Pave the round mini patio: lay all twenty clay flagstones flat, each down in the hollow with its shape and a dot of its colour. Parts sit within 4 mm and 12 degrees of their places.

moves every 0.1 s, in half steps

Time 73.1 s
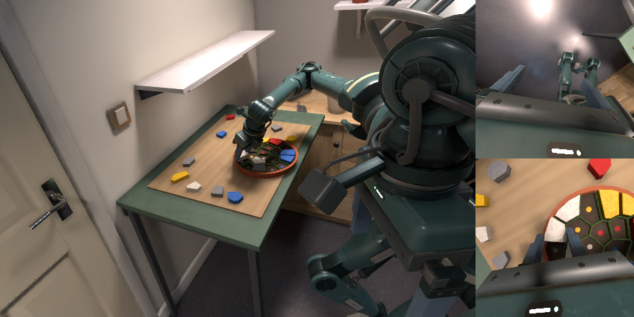C534 R491644467468589533570499571045e558589506 L531574297500600500495500600110e579554250

R502524501
R500522500
R500516500
R500512500
hold
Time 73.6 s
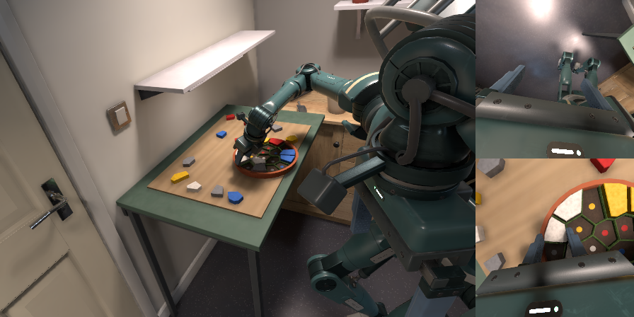C534 R491648467468589533570499571045e557591506 L531574297500600500495500600110e579554250

R500502500500500500510
R500502500500500500505
hold
hold
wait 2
R500482500
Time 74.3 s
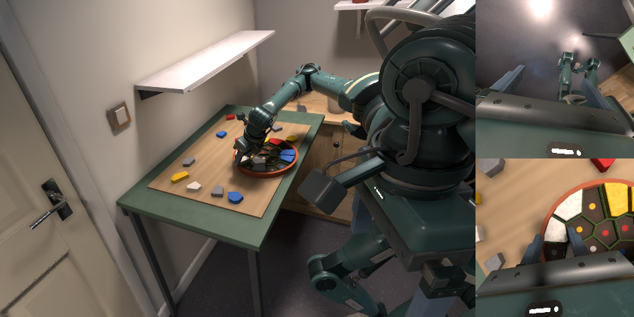C534 R491648467467589533570499571050e557591506 L531574297500600500495500600110e579554250

R498468499
R480468497500498500500
R458482494501498498528
R430492488499498497500
R410498483497496497500
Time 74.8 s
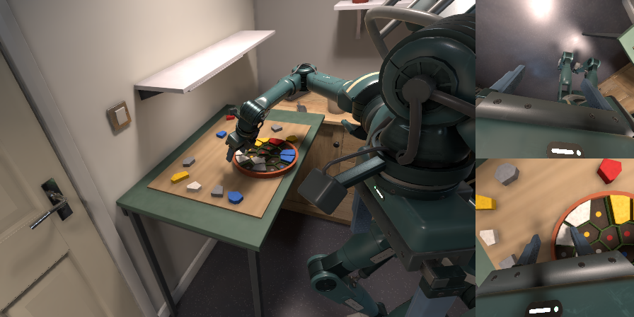C534 R483643466468589532569499572064e551590503 L531574297500600500495500600110e579554250

R397500480496496499500e425498459
R392502481497496497500e424498452
R390502480497496497500e424498445
R390504480495496496500e428502440
R390504480495496496500e429504432
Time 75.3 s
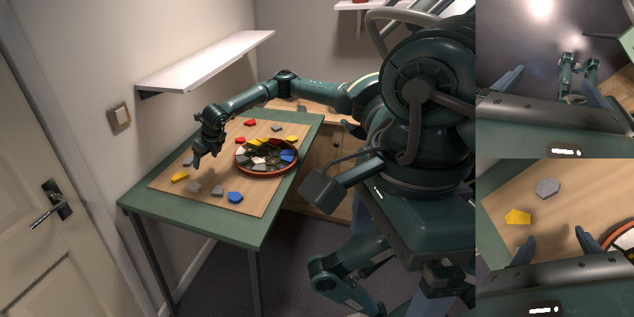C534 R458643462470591529567498574078e532590491 L531574297500600500495500600110e579554250

R397504480494496494500e434504428
R412504484495496496500e442502431
R432504489495496496500e459498443
R456504493e470502458
R474502495e483500475
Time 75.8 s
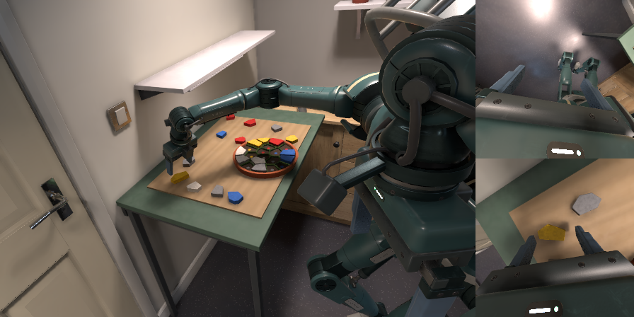C534 R435644458474594523565499576078e518591474 L531574297500600500495500600110e579554250

R486502497500500500500e494498487
Re494504492
R497500501
hold
hold
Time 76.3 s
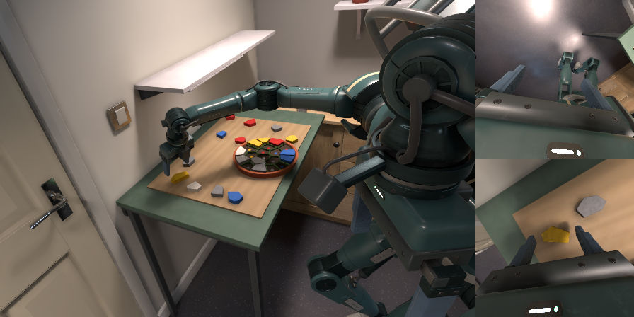C534 R433644457475594523565499576078e517591472 L531574297500600500495500600110e579554250

hold
R500516500
R500530500
R500536500
R500530500
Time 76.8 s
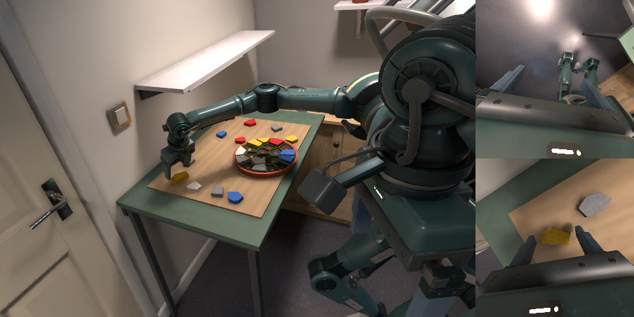C534 R433649457475594523565499576078e517593472 L531574297501600500495500600110e579554250

R500520500
R500514500500500500493
hold
R500504500500500500493
hold
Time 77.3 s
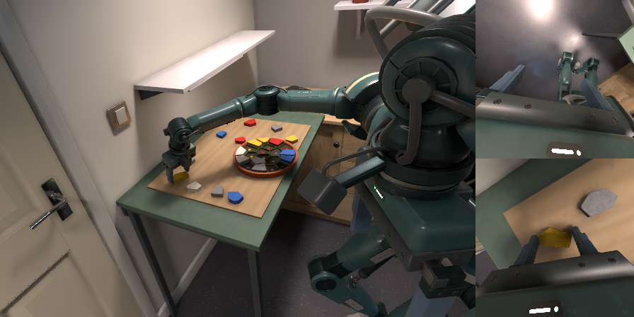C534 R433653457474594523565499576065e517595472 L531574297500600500495500600110e579554250

R500500500500500500493
hold
hold
R500486500
R502472501500498500500
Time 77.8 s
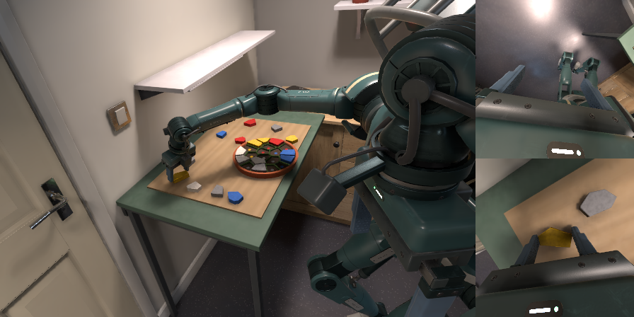C534 R433652457474594523565499576064e517594472 L531574297501600500495500600110e579554250

R514460507500486500500
R533460516500472500500
R552462527497456501500
R566468534498444499500
R578480538500436500500
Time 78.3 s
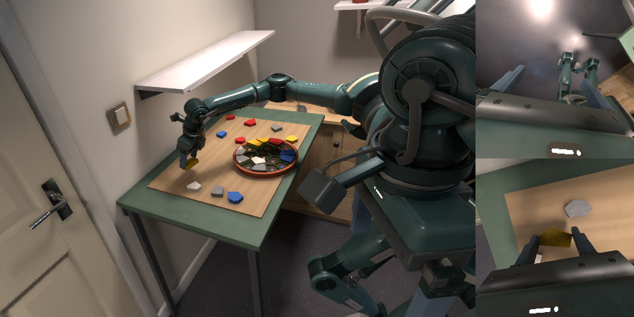C534 R443642462469594514540499592064e528591487 L531574297501600500495500600110e579554250

R583494540500430500500
R585502541498428499500
R587502541498428499500
R588500540500430500500
R588500540500430500500
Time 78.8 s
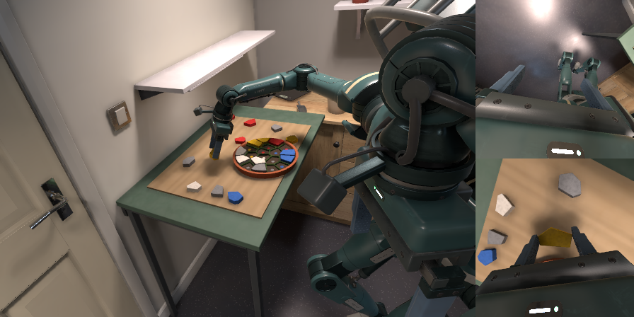C534 R468642473467594490471500596064e554590505 L531574297501600500495500600110e579554250

R588502540501430498500
R589504542501428498500
R587502541500430500500
R583504540500434500500
R571504534500444500500
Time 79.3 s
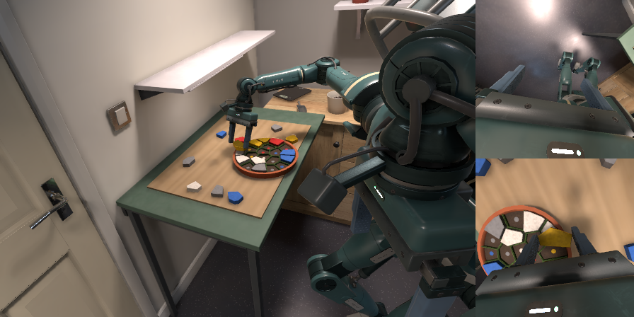C534 R488642483478594474425500566064e575588510 L531574297501600500495500600110e579554250

R556502526501454498500
R538502518503470499500
R522502510502482501500
R511500504500490500500
R506500502
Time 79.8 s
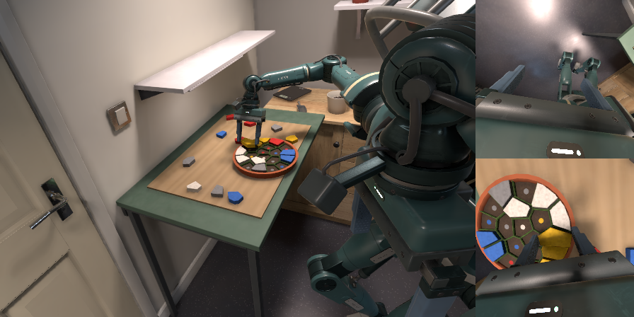C534 R498643487486594470410501544064e581587511 L531574297501600500495500600110e579554250

R501500503
hold
hold
hold
R500508500
R500516500
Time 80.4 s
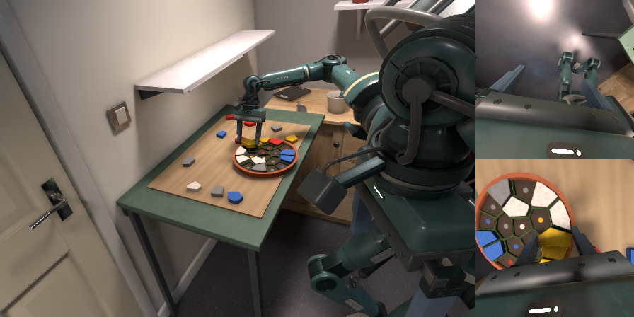C534 R498644487485594470410500544064e581587511 L531574297500600500495500600110e579554250

R500518500
R500516500
R500512500
R500508500
hold
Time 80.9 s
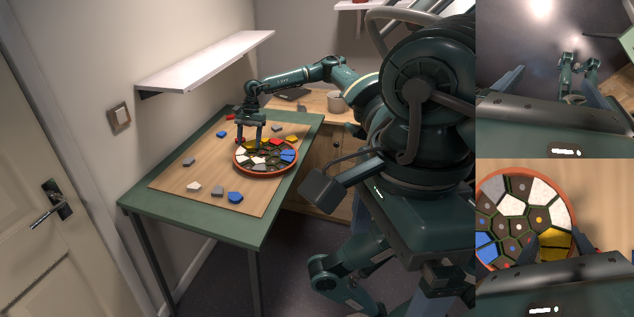C534 R498647487486594470410501544064e580587511 L531574297500600500495500600110e579554250

R500502500500500500510
R500500500500500500505
hold
hold
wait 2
R500486500
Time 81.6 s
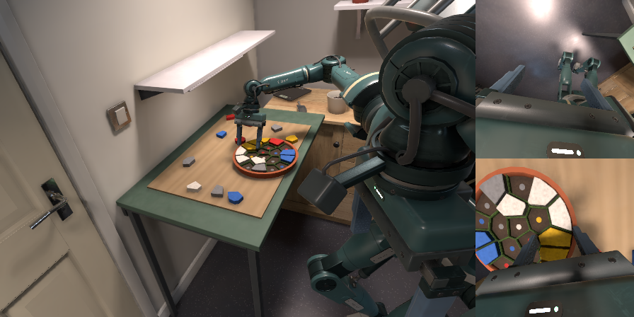C534 R498647487486594470410501544069e580587511 L531574297500600500495500600110e579554250

R501474503500498500500
R512474513500492500500
R524486528503482499493
R541496546505472498500e523502502
R553500561507464498493e527502501
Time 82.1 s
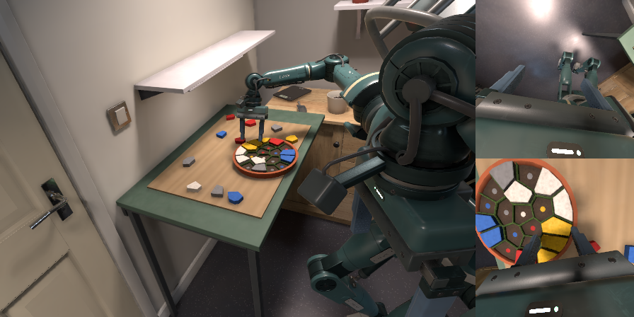C534 R503643492490595470406500533062e583587511 L531574297501600500495500600110e579554250

R561502573510458497500e531500502
R564502576514456496496e530498500
R564504578518456498500
R564506578522456499500
R561506579523456502500
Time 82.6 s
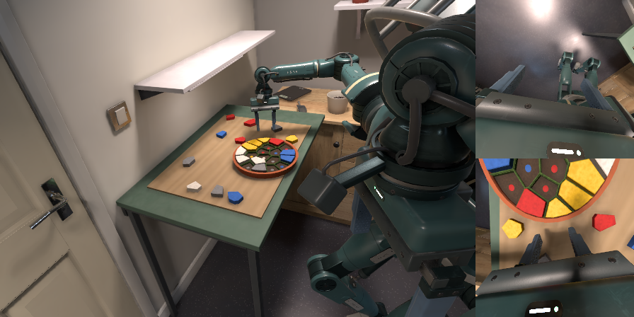C534 R519643512501598481400501495053e592586510 L531574297501600500495500600110e579554250

R558506576525456502500
R548506563522464504500
R536504549518472504500
R524504534514482503500
R514502520508488503500
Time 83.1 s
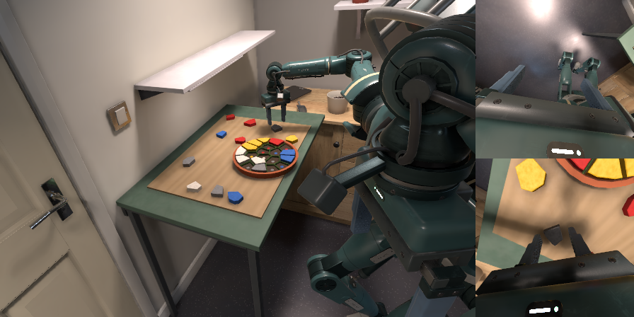C534 R530645526502600497405501468053e602584508 L531574297501600500495500600110e579554250

R507502511504494501500
R504500506502498501500
hold
hold
hold
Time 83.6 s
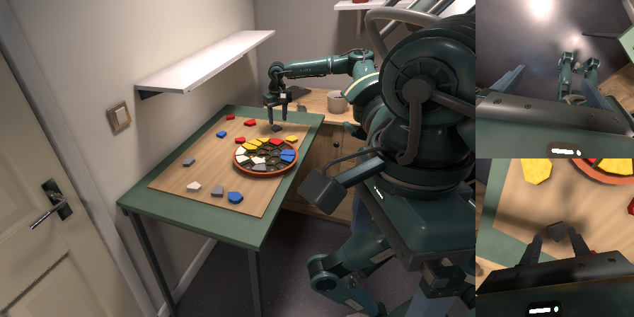C534 R532645529501600500407501464053e603584508 L531574297500600500495500600110e579554250

R498516499
R498530499e497508501
R500534500
R500528500
R502520501
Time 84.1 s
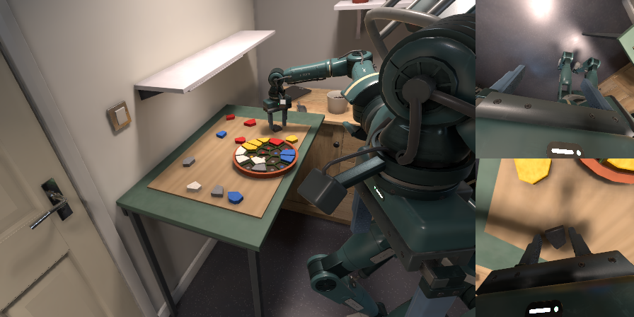C534 R532652528501600500407501464053e602585508 L531574297500600500495500600110e579554250

R500512500
hold
hold
R500500500500500500493
hold
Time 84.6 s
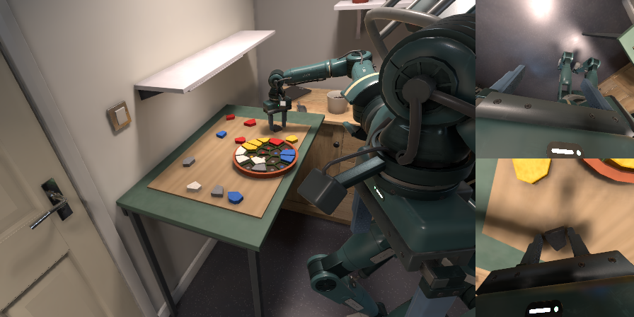C534 R532653529501600500407501464046e602585508 L531574297500600500495500600110e579554250

R500502500500500500493
R500502500500500500493
R500500500500500500493
hold
R500500500500500500493
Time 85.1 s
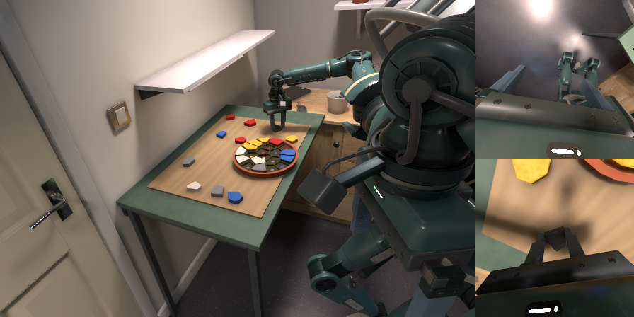C534 R532653529501600500407501464039e602585508 L531574297500600500495500600110e579554250

hold
hold
R500486500
R499472497500502500500
R495462490500514500500
R488460479500528500500
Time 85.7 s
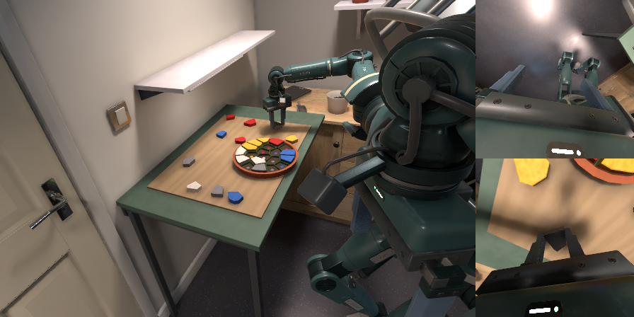C534 R531649528501600500406501465039e603584508 L531574297500600500495500600110e579554250

R479464463500546500500
R472470452498562499500
R471482445498572499500e483508505
R469494443500576500500
R468500442500576500500
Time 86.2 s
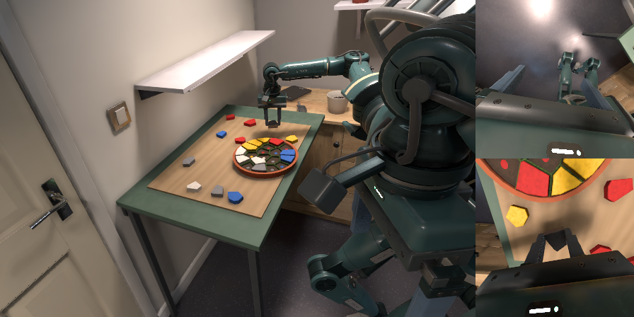C534 R525642517501600500401501515039e599585509 L531574297501600500495500600110e579554250

R468500442497576501500
R468500442497578501500
R468500442500578500500
R468500442500578500500
R468500442500578500500
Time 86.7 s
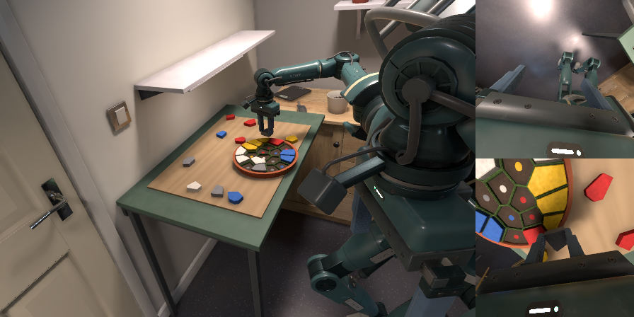C534 R516642500500600500439500579039e590586510 L531574297501600500495500600110e579554250

R469500443500578500500
R470502441500578500500
R469500443500578500500
R468500442498578499500
R468502442498578499500
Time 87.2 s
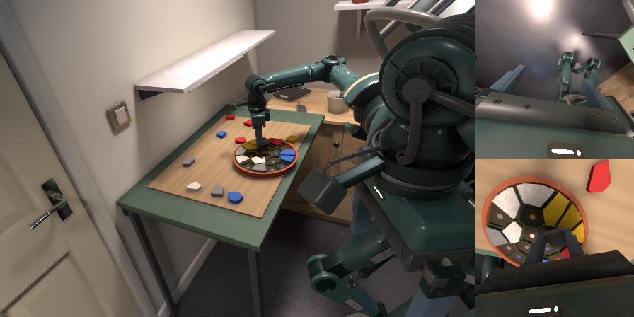C534 R508642485500600500504500600039e578587510 L531574297500600500495500600110e579554250

R468502442500578500500
R469502443500576500500
R469502443500576500500e442504490
R469502443500576500500e443504488
R471500445500574500500e444502484
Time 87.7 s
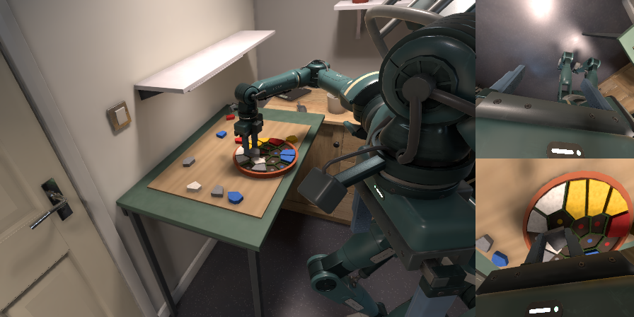C534 R499643470500600501567500574039e564590508 L531574297500600500495500600110e579554250

R476502453499562497500
R480500465498548499500
R489502477500532500500
R492500487500520500500
R496500492500510500500
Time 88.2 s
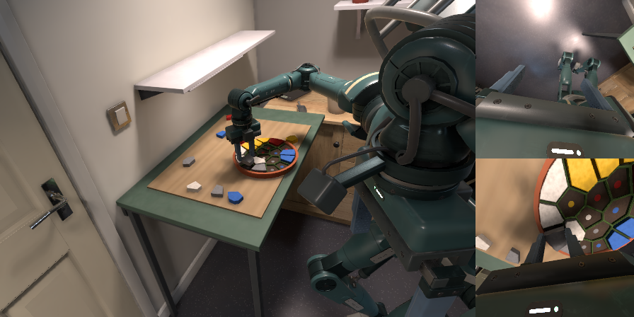C534 R495643462501600501590499543039e555591505 L531574297500600500495500600110e579554250

hold
R501500498500502500500
hold
hold
hold
R499506502
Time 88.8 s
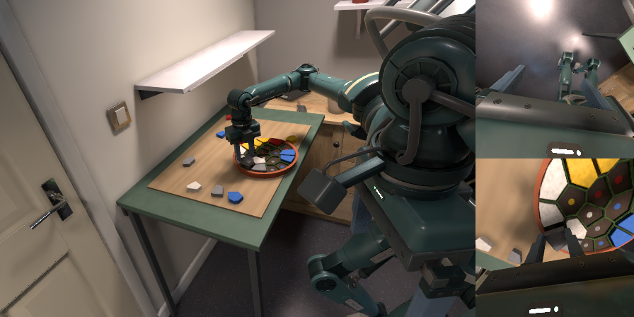C534 R495643461501600501591499541039e555591505 L531574297500600500495500600110e579554250

R499514502
R500518500
R500516500
R500512500
R500508500
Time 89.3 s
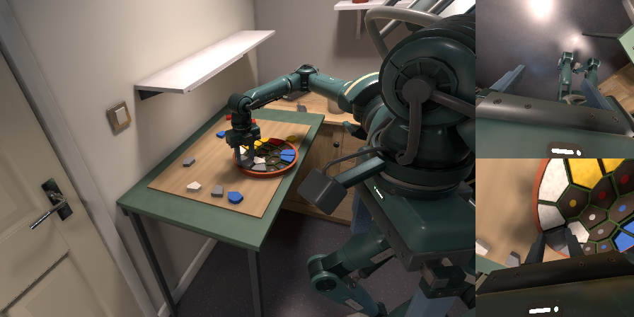C534 R494647461501600501591499541039e555591505 L531574297500600500495500600110e579554250

R500504500
R500502500500500500510
R500500500500500500505
hold
hold
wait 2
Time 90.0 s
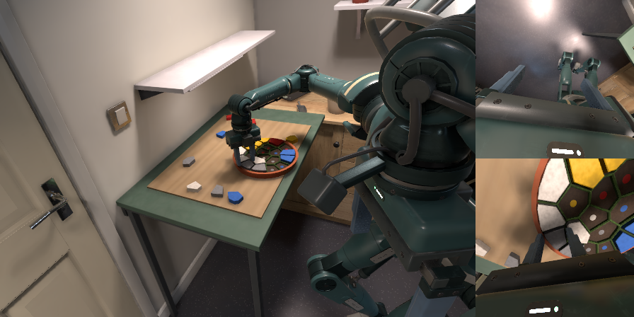C534 R494647461501600501591499541044e555592505 L531574297500600500495500600110e579554250

R500488500
R497476497500498500500
R484478484500488500500
R470488466500478500513
R450496442500464500500
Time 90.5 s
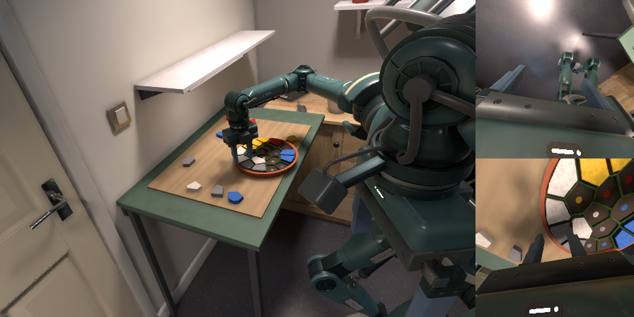C534 R491644458501600501588499548047e551591503 L531574297500600500495500600110e579554250

R435498426500454500500
R428502417500448500500
R428504417500448500500e415500434
R436506429499456502500
R450506444499466502500
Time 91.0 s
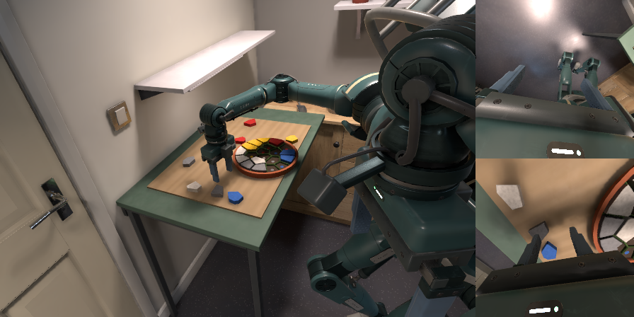C534 R475644440501600501562499578057e529593488 L531574297500600500495500600110e579554250

R468506465499476502500
R482504479500486500500
R491502490500494500500
R496502494
hold
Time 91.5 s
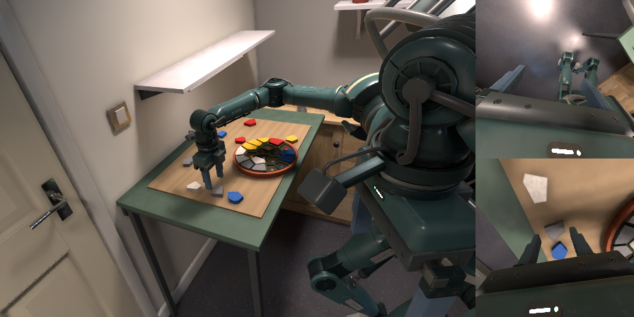C534 R469645433501600501549499587057e524593482 L531574297500600500495500600110e579554250

R500500500500500500500
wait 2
R500516500
R500532500
R500536500
R500528500
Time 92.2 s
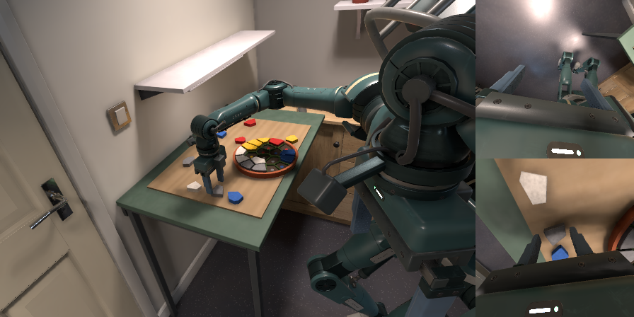C534 R468650433501600501549499587057e524595482 L531574297501600500495500600110e579554250

R500520500
R500514500499500502493
hold
R500504500
R500502500500500500493
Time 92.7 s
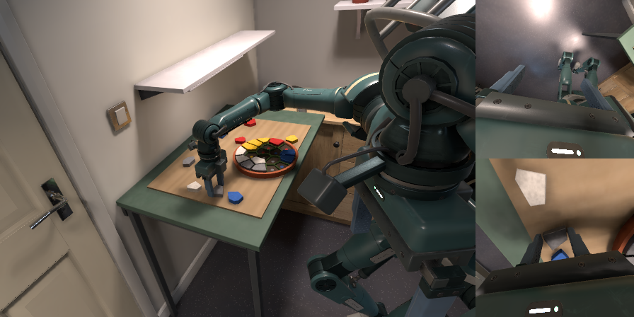C534 R469653433500600501549500587050e524596482 L531574297500600500495500600110e579554250

hold
R500500500500500500493
hold
hold
hold
R500486500
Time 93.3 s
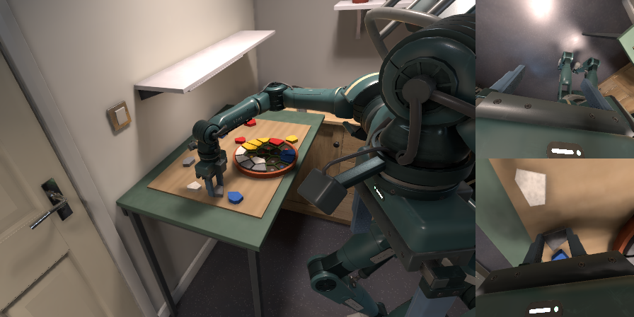C534 R469653433500600501549499587044e524596482 L531574297500600500495500600110e579554250

R502470501500498500500
R516460508500494500500
R533460516500490500500
R555464524501486498500
R572468532501482498500
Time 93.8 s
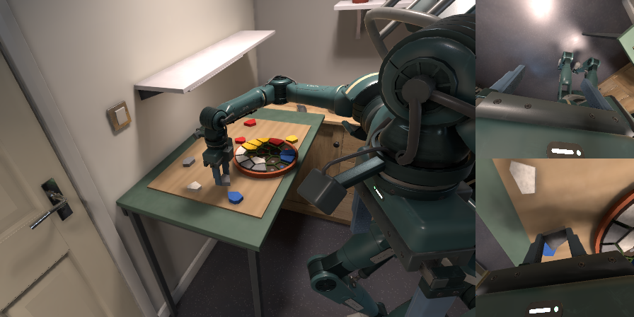C534 R477644436500600501541499591044e529593487 L531574297501600500495500600110e579554250

R583482536500478500500
R586494539500476500500
R588502540501476498500
R588502538501476498500
R587504537499476497500
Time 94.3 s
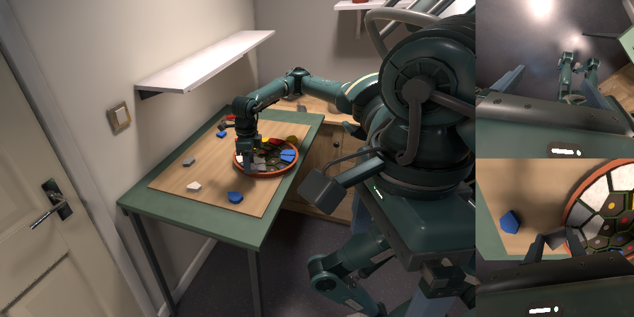C534 R500642446500600501521499598044e547592501 L531574297501600500495500600110e579554250

R583504536499476497500
R570502531500480500500
R553502523500486500500
R534502516501490498500
R520502509501494498500
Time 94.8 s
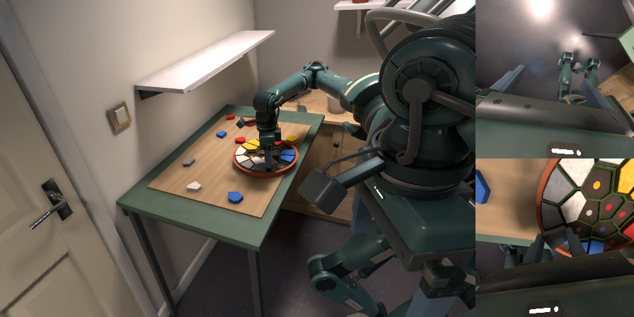C534 R514643452500600501508499600044e564590508 L531574297501600500495500600110e579554250

R511502504
hold
hold
hold
R500508500
R499518502
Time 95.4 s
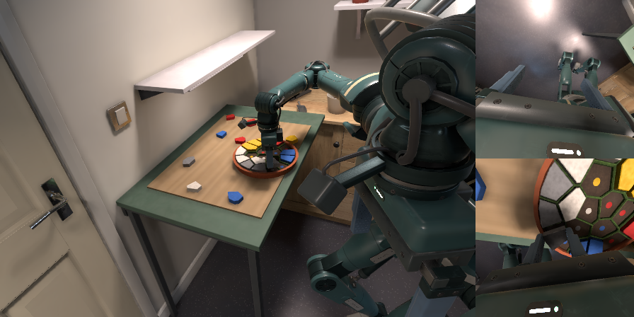C534 R515644453501600501507499600044e565590508 L531574297500600500495500600110e579554250

R499524502
R500522500
R500516500
R500510500
R500506500
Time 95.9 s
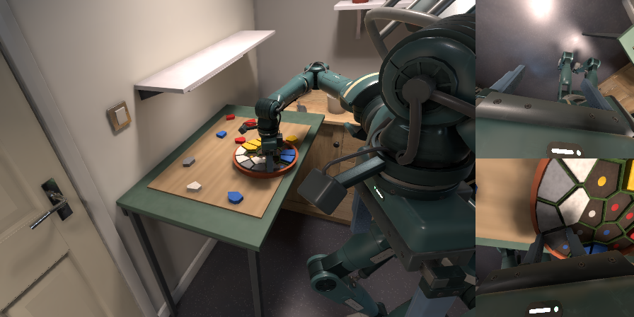C534 R515649453501600501506499600044e565591508 L531574297500600500495500600110e579554250

R500504500500500500510
R500502500500500500505
hold
hold
hold
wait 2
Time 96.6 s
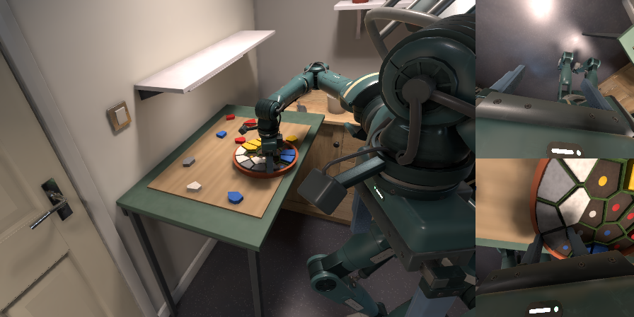C534 R515649453501600501507499600049e565591508 L531574297500600500495500600110e579554250

R500482500
R497466497
R486468486
R471482473500500500510e455496488
R454492456
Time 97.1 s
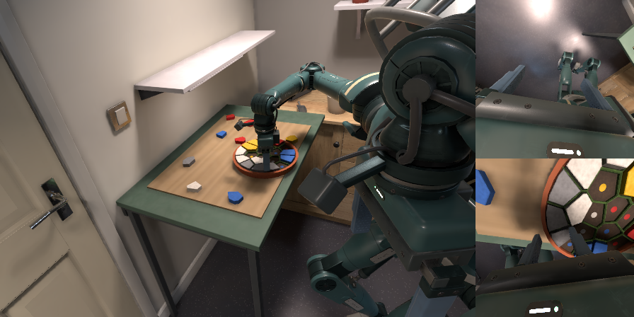C534 R511643449501600501507499600058e561590507 L531574297500600500495500600110e579554250

R440498441500502500500
R431502431
R428502428
R427502430499502502500
R432504434
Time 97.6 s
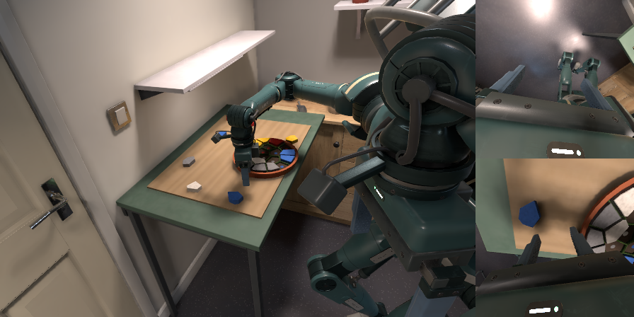C534 R495644433501600501508499600059e537593495 L531574297500600500495500600110e579554250

R443506444
R455506454
R470504470500502500500
R483502483
R492500493
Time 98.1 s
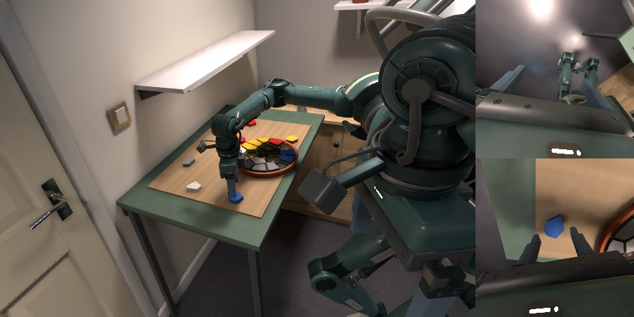C534 R484645423501600501509499600059e526594484 L531574297500600500495500600110e579554250

R495500496
hold
hold
hold
R500516500
R500532500
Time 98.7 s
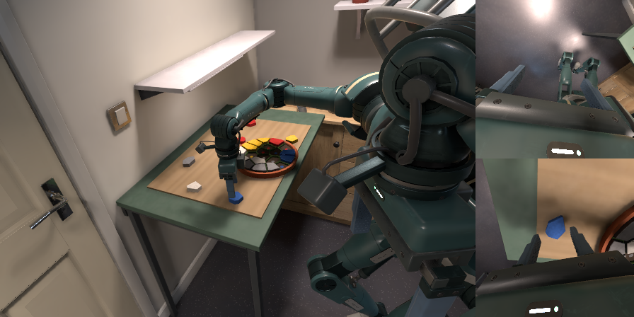C534 R483646422500600501509499600059e525595484 L531574297500600500495500600110e579554250

R500536500
R500528500e500502500
R502520501e500500500
R500512500500500500493
R500506500
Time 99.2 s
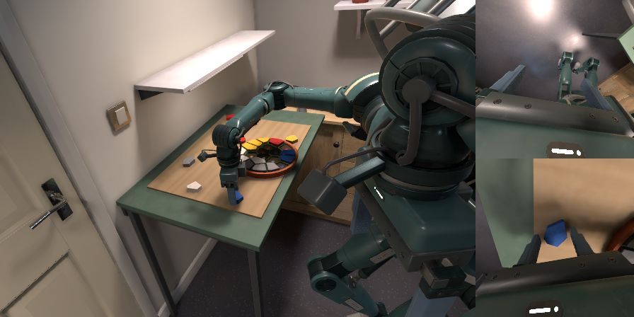C534 R484652422501600501509499600058e526596484 L531574297501600500495500600110e579554250

R500504500500500500493
hold
R500502500500500500493
hold
hold
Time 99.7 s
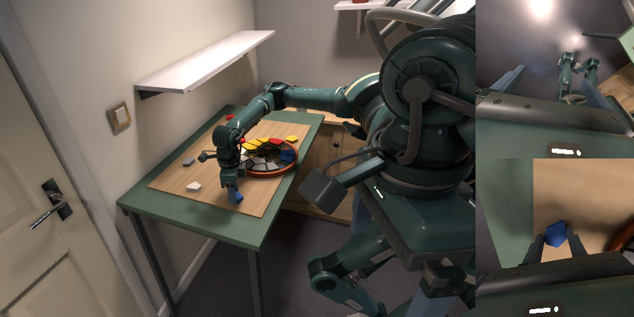C534 R484653422501600501509499600045e526597484 L531574297500600500495500600110e579554250

R500486500
R501472503500502500493
R511460517499510502504
R524460534500518500500
R538462556500532500500
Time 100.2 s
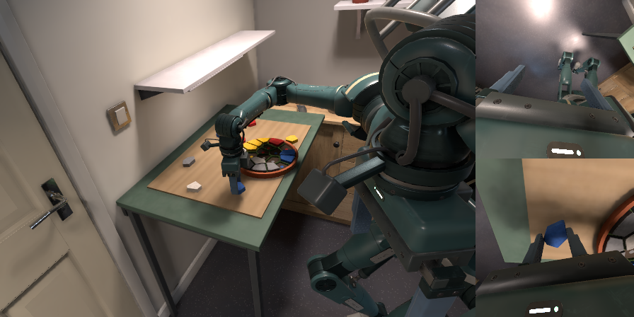C534 R486646426500600501516499599045e528594487 L531574297501600500495500600110e579554250

R549470570500542500500
R557482584500548500500
R560492587501550498500
R560500589501552498500
R560502589501552498500
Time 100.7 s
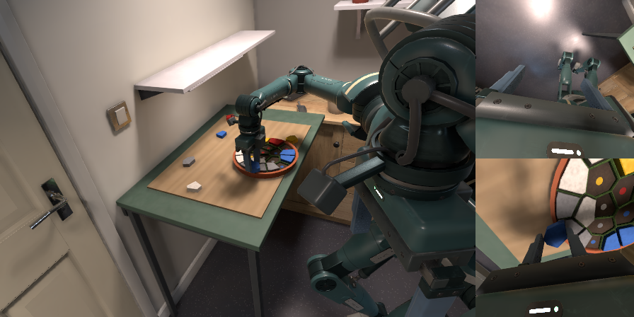C534 R502642449500600501559499580045e550591503 L531574297501600500495500600110e579554250

R562502590500552500500
R560502587500550500500
R559502585500550500500
R558502582501548498500
R547502570501540498500
